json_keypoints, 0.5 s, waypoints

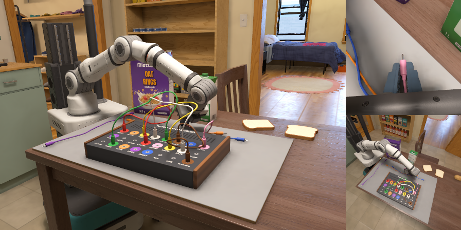R 607 198 31, -68 21 -71, 28 96 1, 10. Base. Camera 1381 -498 392, -74 61 -30, 64 77 -3
{"arm": {"points": [688.4, 173.7, 115.7, 602.7, 183.8, 30.9, 611.4, 213.0, 31.1]}, "base": [0.0, 0.0, 0.000]}

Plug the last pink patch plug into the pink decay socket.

{"arm": {"points": [701.6, 144.2, 217.4, 629.1, 157.1, 122.2, 631.7, 176.8, 124.9]}, "base": [-0.2, 0.0, 0.000]}
